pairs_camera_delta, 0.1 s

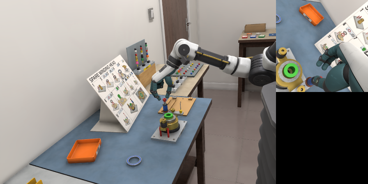R 109 18 1048, 13 92 37, -99 15 -3, 20, tips 15 29 124, 24 65 125, 6 64 125, -10 40 66, -21 39 59. Base. Camera 567, -13 -92 -37

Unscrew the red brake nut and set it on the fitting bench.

position x=+4 y=-2 z=+7 rotation rx=+2.5 ry=+18.6 rz=+7.4 grip=+1 thumb thumb_x=+0 thumb_y=+0 thumb_z=+0 index index_x=+0 index_y=+0 index_z=+0 middle middle_x=+0 middle_y=+0 middle_z=+0 ring ring_x=+0 ring_y=+0 ring_z=+0 little little_x=+0 little_y=+0 little_z=+0 | base forward=+0 left=+0 turn_left=+0.0
